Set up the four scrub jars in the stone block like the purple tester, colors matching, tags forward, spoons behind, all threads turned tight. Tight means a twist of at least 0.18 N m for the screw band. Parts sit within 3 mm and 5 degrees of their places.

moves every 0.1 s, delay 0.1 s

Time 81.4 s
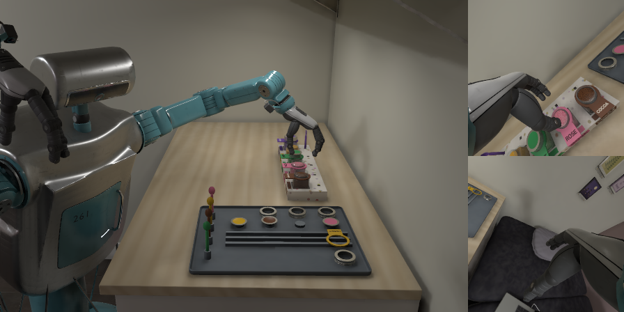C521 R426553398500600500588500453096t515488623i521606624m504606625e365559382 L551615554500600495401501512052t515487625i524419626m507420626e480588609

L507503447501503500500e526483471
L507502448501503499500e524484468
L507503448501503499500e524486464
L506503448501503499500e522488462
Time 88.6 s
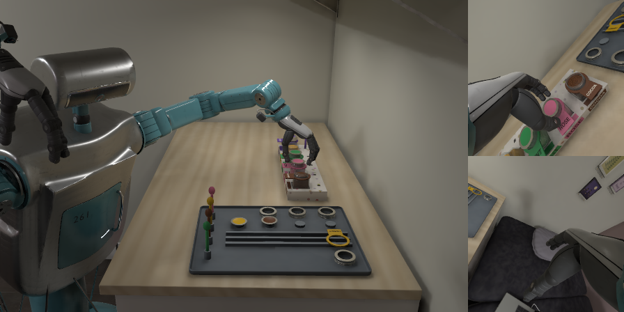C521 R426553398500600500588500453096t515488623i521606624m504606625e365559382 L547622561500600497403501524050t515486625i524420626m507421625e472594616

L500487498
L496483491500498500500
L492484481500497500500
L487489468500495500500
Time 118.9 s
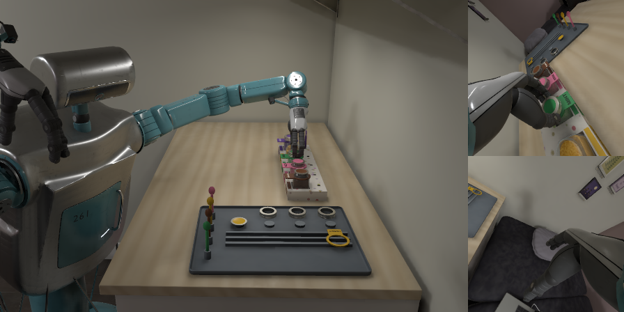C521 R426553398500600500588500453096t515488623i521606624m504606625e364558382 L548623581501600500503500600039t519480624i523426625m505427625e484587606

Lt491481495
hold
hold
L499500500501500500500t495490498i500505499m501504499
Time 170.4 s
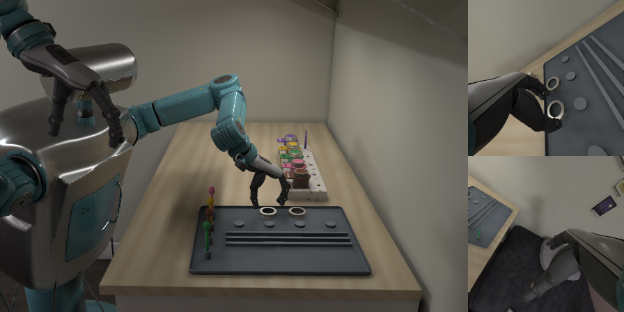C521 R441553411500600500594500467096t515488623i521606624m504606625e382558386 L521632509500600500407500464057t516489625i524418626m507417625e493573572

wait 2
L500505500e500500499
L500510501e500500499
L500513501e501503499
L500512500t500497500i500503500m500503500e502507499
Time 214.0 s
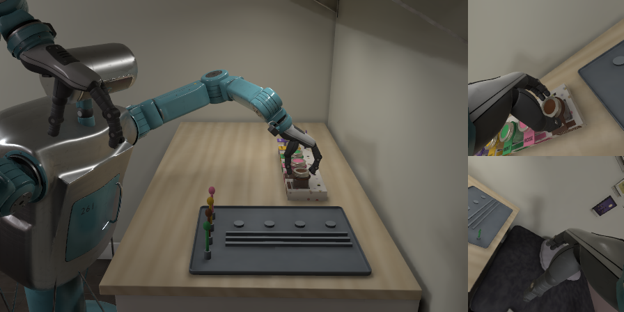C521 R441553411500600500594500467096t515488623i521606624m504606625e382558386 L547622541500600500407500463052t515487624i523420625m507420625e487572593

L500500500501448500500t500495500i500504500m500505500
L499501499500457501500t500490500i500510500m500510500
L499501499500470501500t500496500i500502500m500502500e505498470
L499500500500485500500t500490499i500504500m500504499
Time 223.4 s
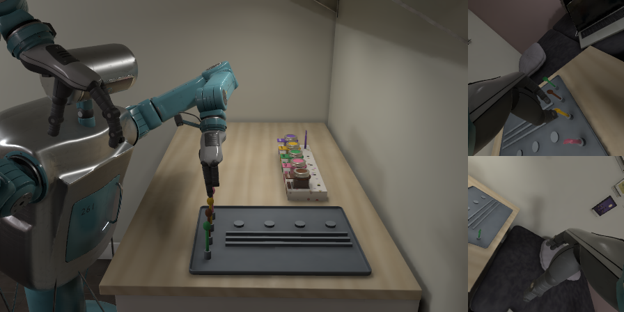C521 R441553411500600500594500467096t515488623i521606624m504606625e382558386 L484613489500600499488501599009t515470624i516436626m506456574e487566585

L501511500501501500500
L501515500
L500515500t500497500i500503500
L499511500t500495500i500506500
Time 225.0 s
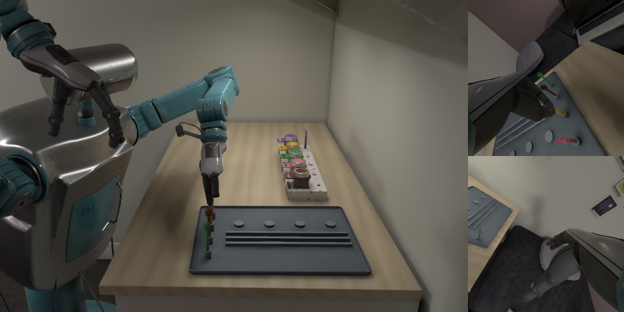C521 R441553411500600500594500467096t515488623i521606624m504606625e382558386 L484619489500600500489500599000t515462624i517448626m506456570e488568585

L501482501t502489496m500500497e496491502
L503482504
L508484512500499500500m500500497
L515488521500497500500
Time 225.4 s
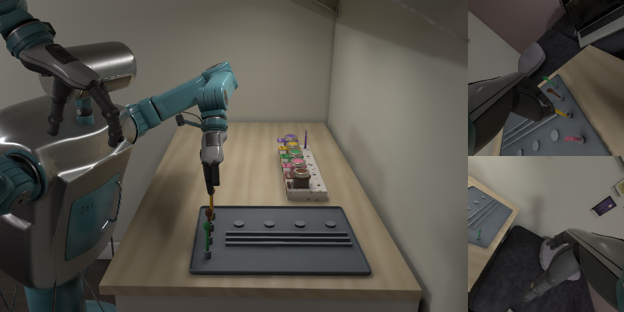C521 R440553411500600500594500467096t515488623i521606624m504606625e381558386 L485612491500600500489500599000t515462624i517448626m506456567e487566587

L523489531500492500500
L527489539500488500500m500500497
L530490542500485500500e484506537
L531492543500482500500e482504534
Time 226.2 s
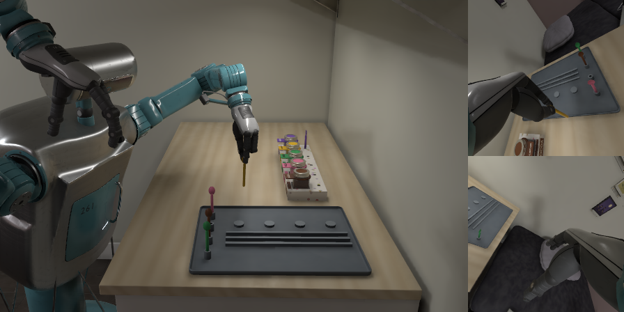C521 R441553411500600500594500467096t515488623i521606624m504606625e382558386 L509605525499600500448500585000t515462624i517448626m506456563e474572613

L531494543500482500500
L531493543501481500500
L531493543501481500500
L531493543501482500500
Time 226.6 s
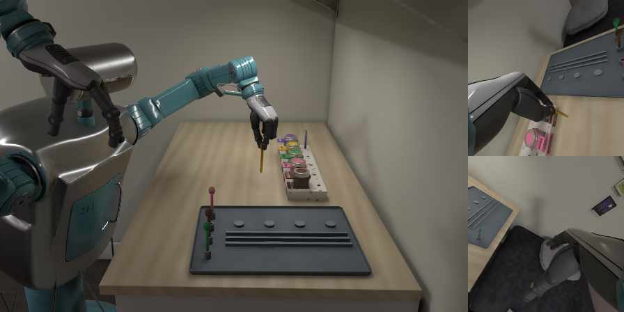C521 R441553411500600500594500467096t515488623i521606624m504606625e382558386 L522602543499600500427500568000t515462624i517448626m506456563e469576620

L531494544500482500500
L531494544500481500500
L531494543501481500500
L531493543501481500500
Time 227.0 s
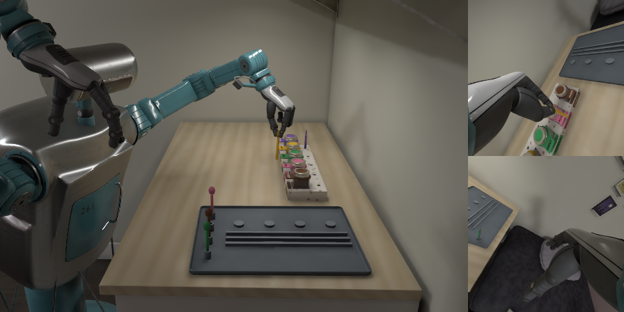C521 R441553411500600500594500467096t515488623i521606624m504606625e382558386 L535599562499600499411499546000t515462624i517448626m506456563e467578622

L531494543501482499500
L531495543501482499500
L531496543500481500500
L531499543500481500500
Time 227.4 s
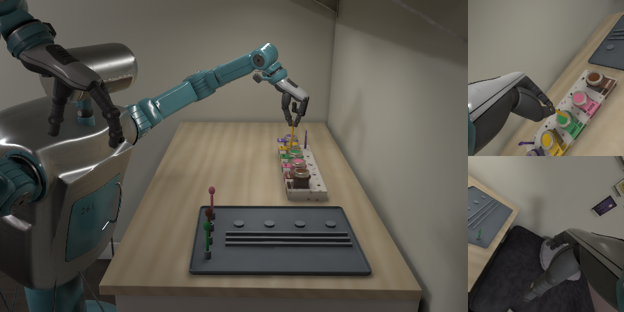C521 R441553411500600500594500467096t515488623i521606624m504606625e382558386 L548597581499600499402499520000t515462624i517448626m506456563e468578621

L530506542501482500500e505497494
L529513540501484499500e504497495
L524521532501487499500e504502497
L517527522500492499500
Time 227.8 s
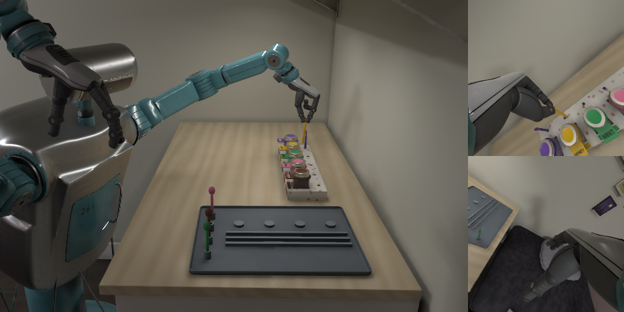C521 R441553411500600500594500467096t515488623i521606624m504606625e382558386 L559602598499600499400499496000t515462624i517448626m506456563e471577619

L509527511500496500500
L503521504
L501513500
L500507500
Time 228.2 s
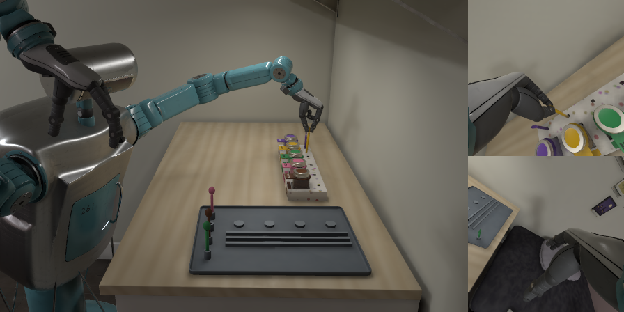C521 R441553411500600500594500467096t515488623i521606624m504606625e382558386 L562611601498600499400498493000t515462624i517448626m506456563e471581620

L500503500
hold
hold
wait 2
L501503500501500497500
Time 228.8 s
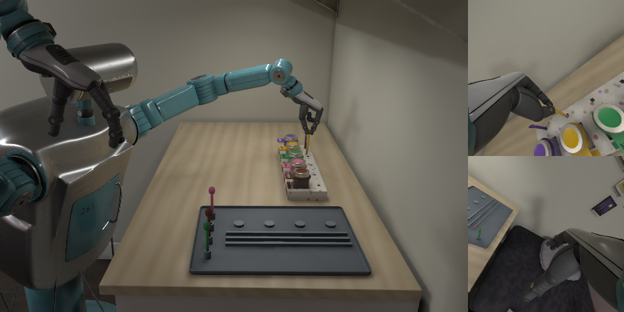C521 R441553411500600500594500467096t515488623i521606624m504606625e382558386 L562612601499600499400499493000t515462624i517448626m506456563e471581620

L501505500502501494500
L501509500
L500511500
L500512499
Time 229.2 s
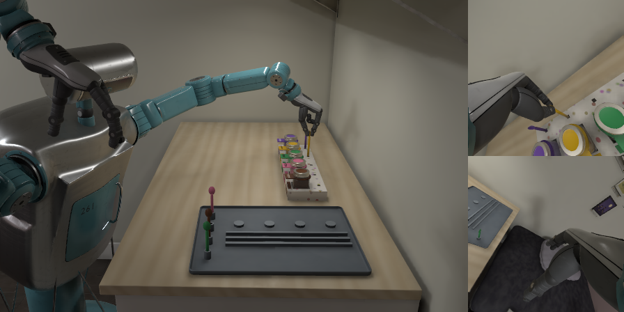C521 R441553411500600500594500467096t515488623i521606624m504606625e382558386 L562615601504600501400504494000t515462624i517448626m506456563e469583622

L500511500
L500509500
L500506500
hold
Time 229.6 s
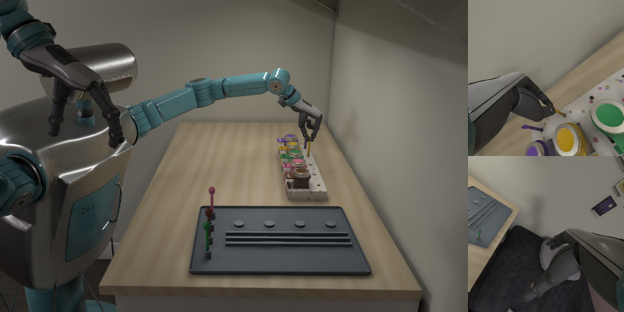C521 R441553411500600500594500467096t515488623i521606624m504606625e382558386 L562619600504600501400504494000t515462624i517448626m506456563e468585623

hold
Lt502492498i501508498m500499500
Lt501497499i501503499m500499500
Lt500501500i500499500m500501500
Lt500501500m500501500
Lt500502500i500498500
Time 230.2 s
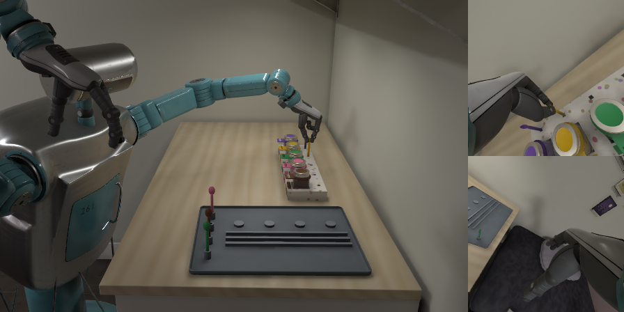C521 R441553411500600500594500467096t515488623i521606624m504606625e382558386 L562619601504600501400504494000t515463624i517446626m506456563e468585623

Lt500502500i500498500
Lt500506500i499493500m500500502
Li499493500
Lt500503500m500501507
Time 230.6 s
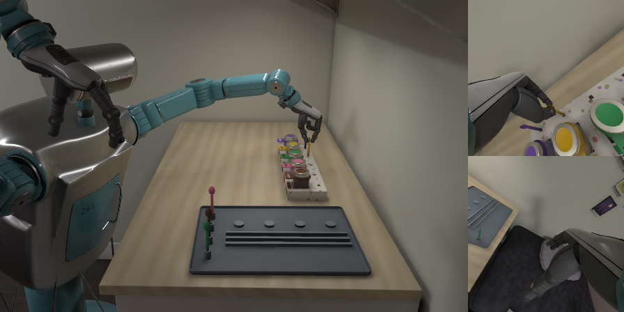C521 R441553411500600500594500467096t515488623i521606624m504606625e382558386 L562619601504600501400504494003t515467624i516442626m506456564e468585623

Lm500500505
Lt500499500m500500503
Lm500500502
Lm500500502
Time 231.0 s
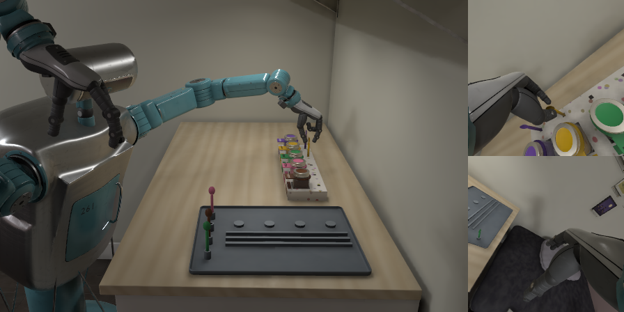C521 R441553411500600500594500467096t515488623i521606624m504606625e382558386 L562619601504600501400504494006t515468624i516438626m506457569e468585623

Lm500500502
Lm500500502
L500499500t500501500i499499499m500500502
L500494500t500502500i499498499m500500502
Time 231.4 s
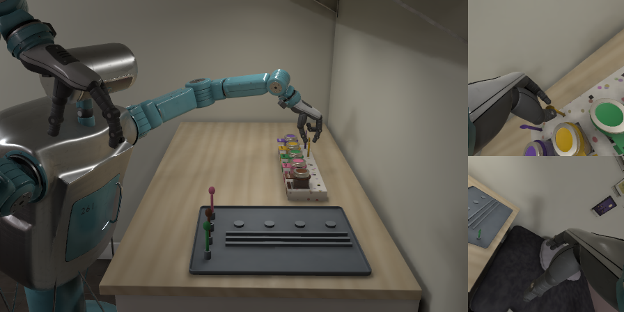C521 R441553411500600500594500467096t515488623i521606624m504606625e382558386 L562619601504600501400504494006t515468624i516438626m507457572e468585623

L500487500m500500502
L498481497
L495479492
L489482481500502500500
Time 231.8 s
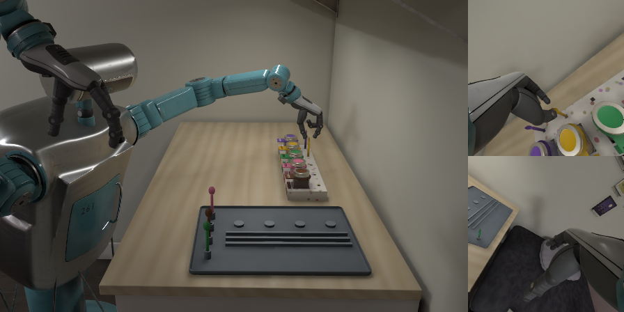C521 R441553411500600500594500467096t515488623i521606624m504606625e382558386 L562613600504600500400504494008t515470624i515437625m507457574e469583622

L483487469500504500500
L477492460500508500500e496495501
L474495455500511500500
L473497453500513501500
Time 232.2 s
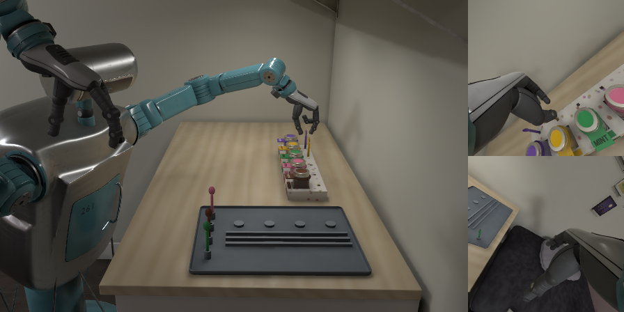C521 R441553411500600500594500467096t515488623i521606624m504606625e382558386 L554608586504600500400504502009t515470624i515437625m507457574e467581623

L473499452500514501500
L473500452500515501500
L473500452500515501500
L473500452499515501500e506492492
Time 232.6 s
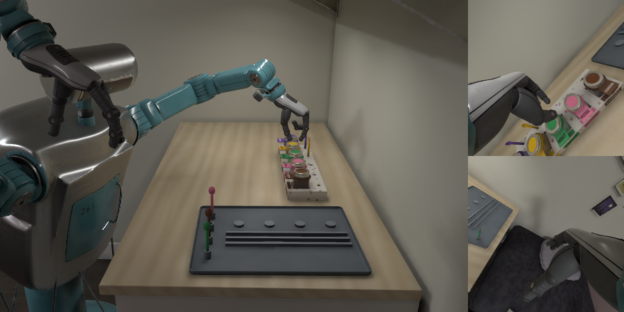C521 R441553411500600500594500467096t515488623i521606624m504606625e382558386 L543608566504600500403504523009t515470624i515437625m507457574e469580621

L473500452499515501500e507491491
L473500452500515501500e509491489
L473501453500515501500e511491486
L473500452500514501500e512490484
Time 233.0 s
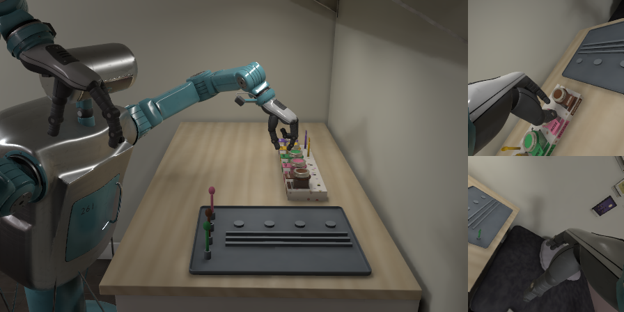C521 R441553411500600500594500467096t515488623i521606624m504606625e382558386 L531608545503600500410503543009t515470624i515437625m507457574e473576617

L473500452499514501500e513490481
L473501452500515501500e514488477
L474500453500515501500e514489476
L473500453500515500500e514488472
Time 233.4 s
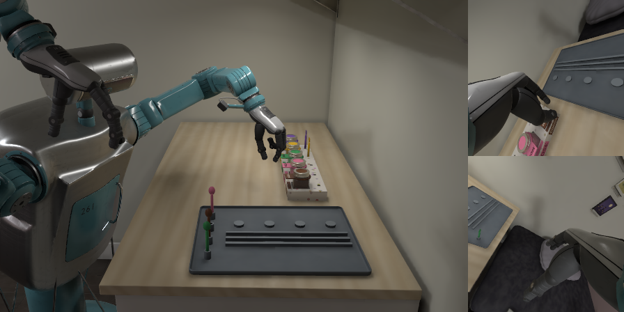C521 R441553411500600500594500467096t515488623i521606624m504606625e382558386 L520608524502600500421502561009t515470624i515437625m507457574e479571607

L473501452499514500500
L473500452499514501500
L473500453500515501500
L473500453500515500500e512492463
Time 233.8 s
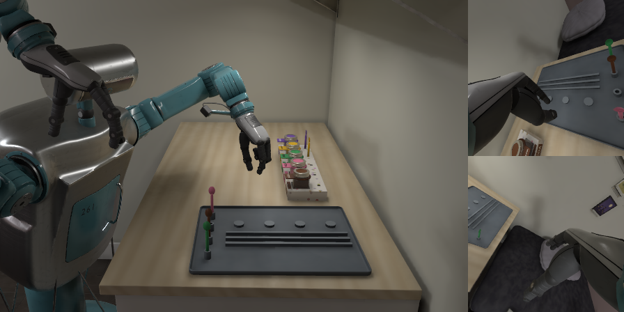C521 R441553411500600500594500467096t515488623i521606624m504606625e382558386 L509608504501600499436501577009t515470624i515437625m507457574e485568594

L473500452500515500500e509489460
L473500452500514500500
L473501452500514501500
L474502452500514501500
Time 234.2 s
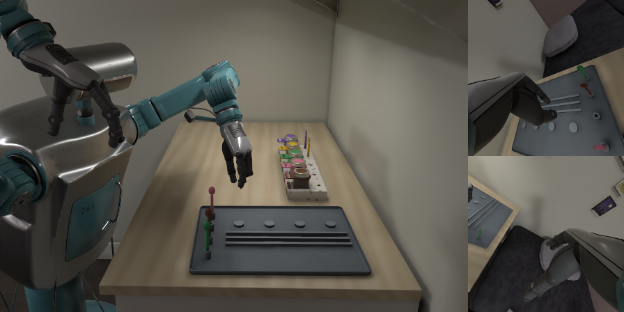C521 R441553411500600500594500467096t515488623i521606624m504606625e382558386 L497608484501600500453500589009t515470624i515437625m507457574e489564576

L474503453500513500500e502498457
L475504458499509500500e499498459
L479506464499506500500e497498464
L486508474e498501474
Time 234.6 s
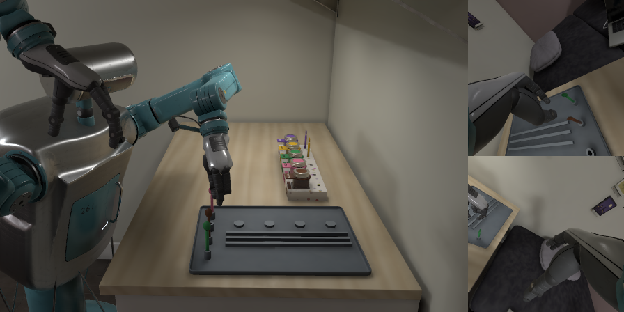C521 R441553411500600500594500467096t515488623i521606624m504606625e382558386 L487610465500600500469500595009t515470624i515437625m507457574e489564558

L491509485500501500500
L496509493
L500506498
L500503500
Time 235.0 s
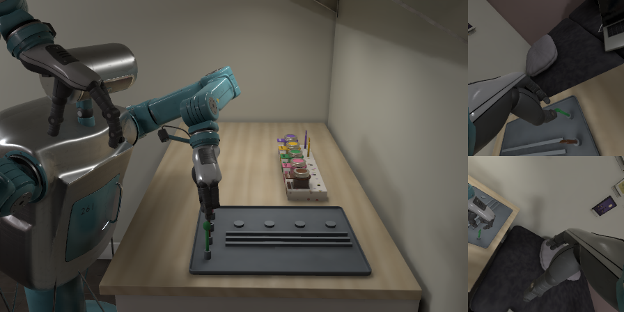C521 R441553411500600500594500467096t515488623i521606624m504606625e382558386 L484613459500600500470500595009t515470624i515437625m507457574e489565554

hold
hold
hold
L500505500
L500511500
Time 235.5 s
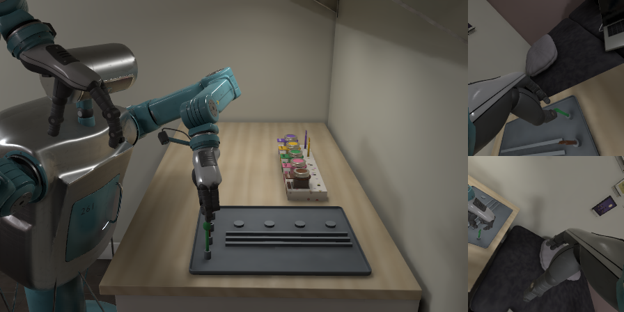C521 R441553411500600500594500467096t515488623i521606624m504606625e382558386 L484614459500600500470500595009t515470624i515437625m507457574e489565554

L500514500
L500514500t500497500i500501500
L500511500t500495500i500503500
L500507500t500495500
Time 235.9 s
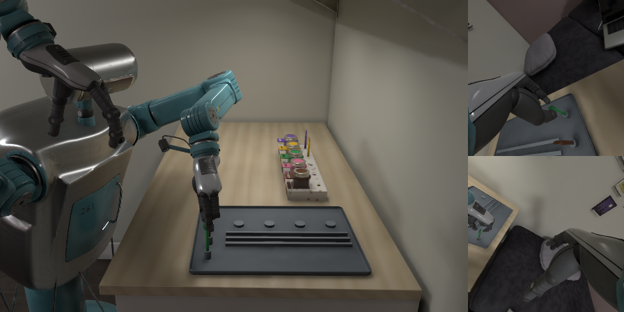C521 R441553411500600500594500467096t515488623i521606624m504606625e382558386 L483619459500600500470500595007t515469624i515437625m507457574e490568554

Lt500495500i500503500
Lt500496500i500504500
Lt500496500
Lt500496500i501504500
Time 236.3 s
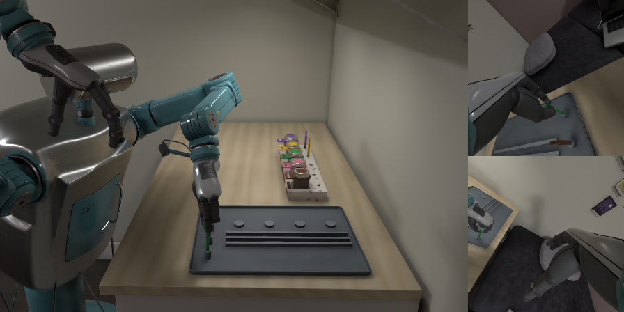C521 R441553411500600500594500467096t515488623i521606624m504606625e382558386 L483620459500600500470500595000t515463624i516441625m507457574e490568554

Lt500496500i501504500
Lt500495500
Lt500498499i500501499
Lt500495498i500505498m500500499
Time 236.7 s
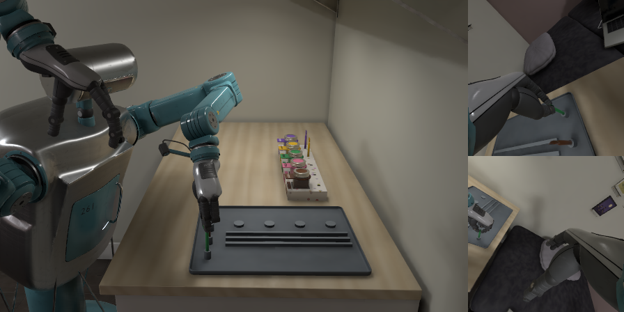C521 R441553411500600500594500467096t515488623i521606624m504606625e382558386 L483620459500600500470500595000t515460625i516443626m507457574e490568554

L500499500t501492496i501509496m500500497
L500494500t501491497i502510497
L500487500t501491497m500500497
L501483501m500500497
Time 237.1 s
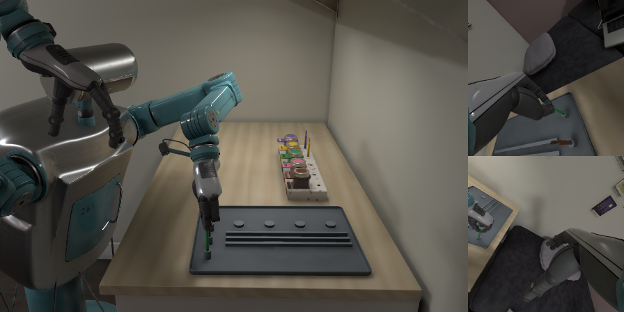C521 R441553411500600500594500467096t515488623i521606624m504606625e382558386 L484619459500600500470500595000t515459624i517445625m507457572e490567554

L502482503m500500497e497491504
L507484511m500500497e499493513
L513487520500498500500e501495522
L520489531500495500500m500500497e501497532
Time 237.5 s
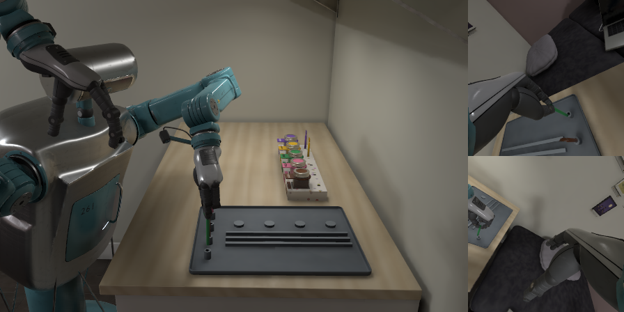C521 R441553411500600500594500467096t515488623i521606624m504606625e382558386 L486612462500600500470500595000t515459624i517445625m507457568e489564559

L525490538500491500500e500497538
L528491543500488500500m500500497e499500542
L529492544500486500500e496499541
L529493544500485500500
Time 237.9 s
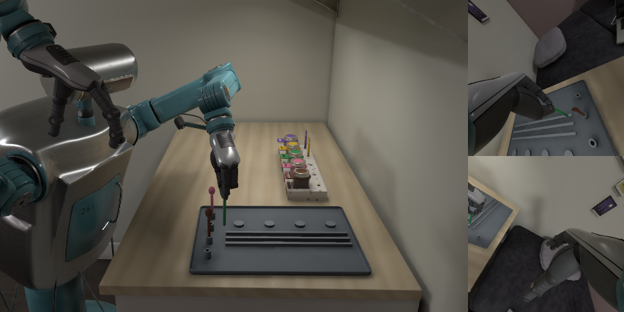C521 R441553411500600500594500467096t515488623i521606624m504606625e382558386 L496608478500600499457501590000t515459624i517445625m507456565e489564576

L529494544501484500500m500499498
L528494544501484500500
L528494544501485500500e491503532
L529494544500485500500e489503532
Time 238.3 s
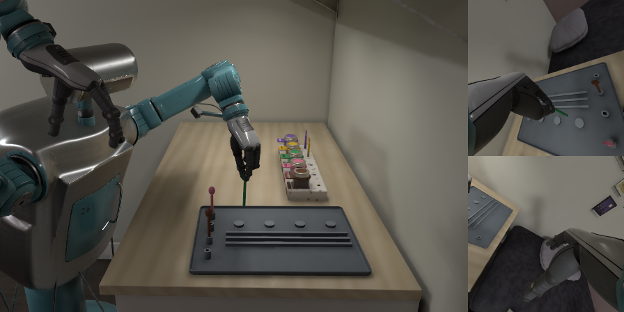C521 R441553411500600500594500467096t515488623i521606624m504606625e382558386 L508605497500600500437500578000t515459624i517445625m507456563e485565591

L529494544500485500500e489504529
L529494544501484500500e489504526
L529493544501484500500e489504523
L529494544500485500500e490506521
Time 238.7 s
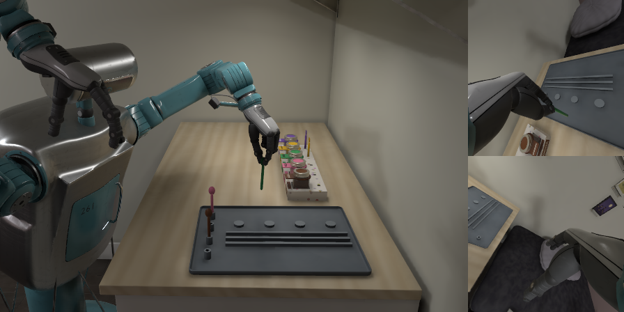C521 R441553411500600500594500467096t515488623i521606624m504606625e382558386 L520602516500600500421500562000t515459624i517445625m507455563e480567602

L529494544500485500500e491506518
L529494545501485500500e491506517
L528494544501485500500e492505514
L529494544500484500500e493505512
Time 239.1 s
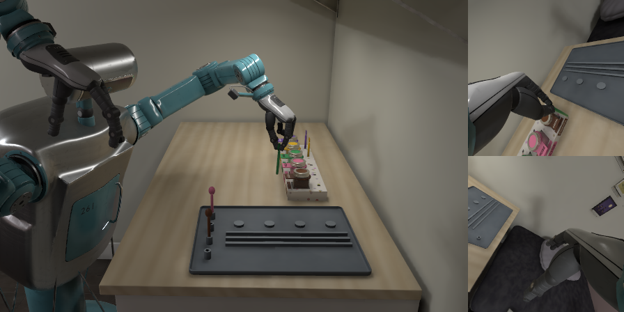C521 R441553411500600500594500467096t515488623i521606624m504606625e382558386 L532600535499600500410500543000t515459624i517445625m507455563e477570609

L529493544500484500500e494503509
L529494544501485500500e496502506
L529495544501485500500e497501504
L529497544500485500500
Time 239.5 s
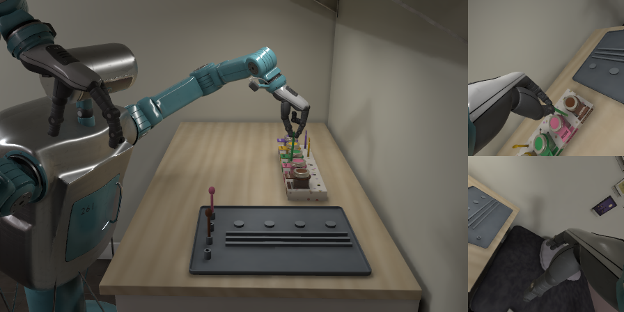C521 R441553411500600500594500467096t515488623i521606624m504606625e382558386 L544597554499600500402499522000t515459624i517445625m507455563e475571612

L529501544500485499500t502491497m500499500
L528508543501485499500
L526514540501487500500
L521522531500490500500
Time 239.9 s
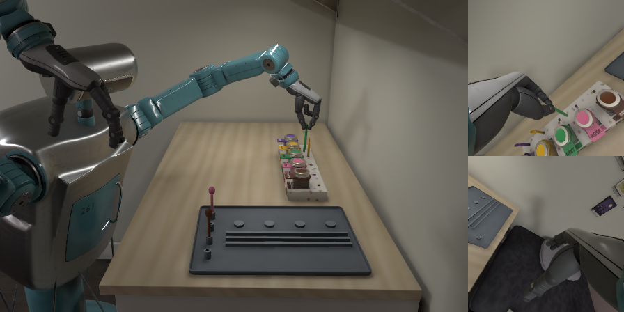C521 R441553411500600500594500467096t515488623i521606624m504606625e382558386 L556599573499600499400499500000t516459624i517445625m507455563e475573613

L514528521500494499500e499509505
L507526511501497499500
L502519504
L501512500
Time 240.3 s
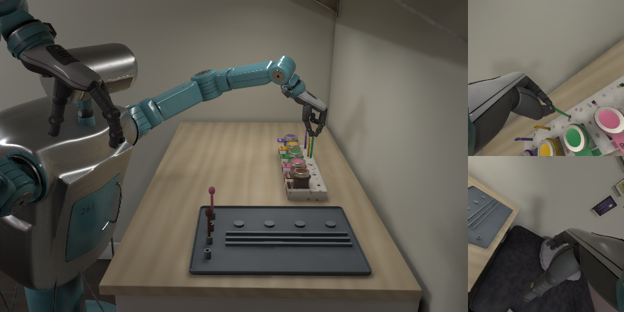C521 R441553411500600500594500467096t515488623i521606624m504606625e382558386 L561609581499600500400499492000t516459624i517445625m507455563e475577615

L500507500
hold
hold
L500500500
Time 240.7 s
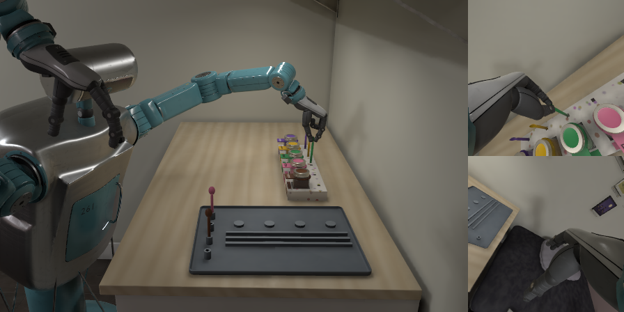C521 R441553411500600500594500467096t515488623i521606624m504606625e382558386 L561612581500600500400500492000t516459624i517445625m507455563e475578615

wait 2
L500503500500501498500
L500507500501501496500
L499510500501501497500
L499511500
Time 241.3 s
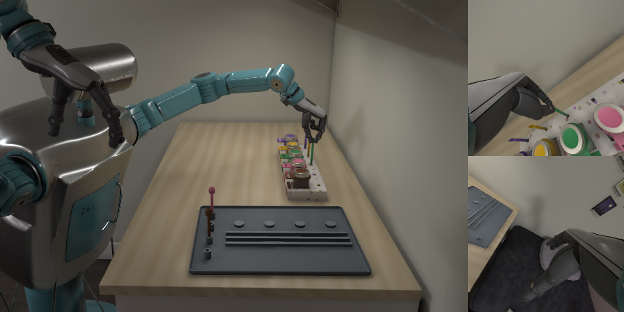C521 R441553411500600500594500467096t515488623i521606624m504606625e382558386 L561614581503600501400503493000t516459624i517445625m507455563e474579617

L500512500
L500511500
L500508500
L500505500
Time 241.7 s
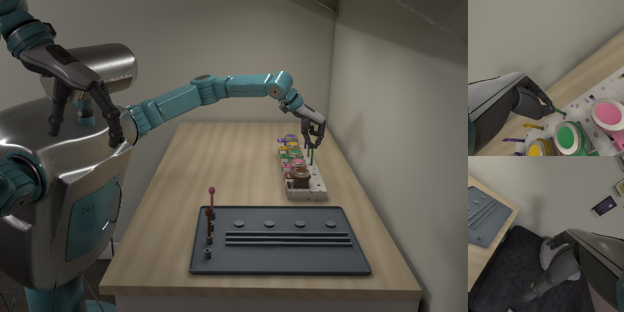C521 R441553411500600500594500467096t515488623i521606624m504606625e382558386 L561618581503600501400503494000t516459624i517445625m507455563e473581618

hold
L500501500
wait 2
Lt501495498i500504498
Lt500501500i500501500
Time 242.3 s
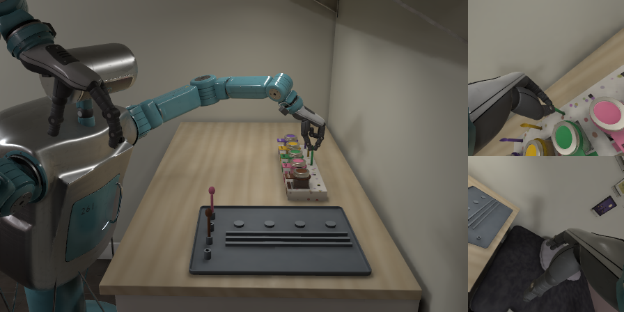C521 R441553411500600500594500467096t515488623i521606624m504606625e382558386 L561619581503600501400503494000t516459624i517445625m507455563e473581618

Li500499500
Lt500502500i500498500
Lt500502500i500498500
Lt500503500i500497500
Lt500506500i499495500m500502503
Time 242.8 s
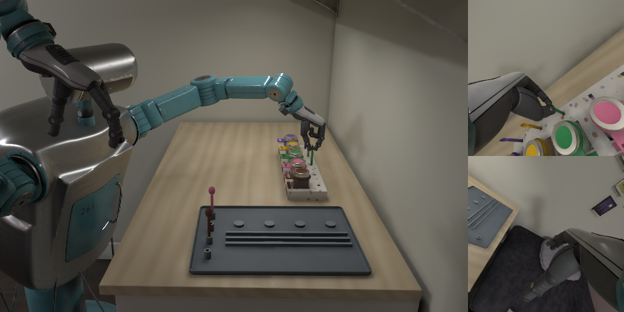C521 R441553411500600500594500467096t515488623i521606624m504606625e382558386 L561619581503600501400503494000t516462624i517442625m507455563e473581618

Li499497500m500501504
Li499498500m500501507
Lm500500505
Lm500500503
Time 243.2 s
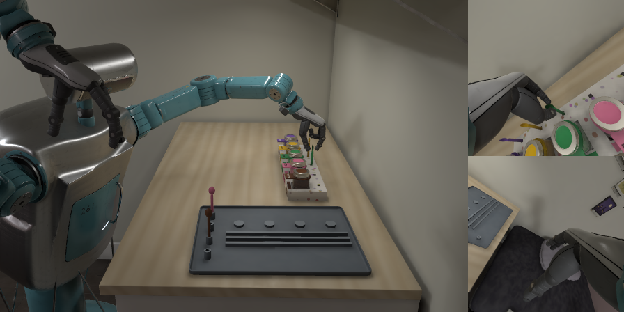C521 R441553411500600500594500467096t515488623i521606624m504606625e382558386 L561619581503600501400503494005t516467624i516439625m507456568e473581618

Lm499500502
Lm499500502
hold
Lm500500502
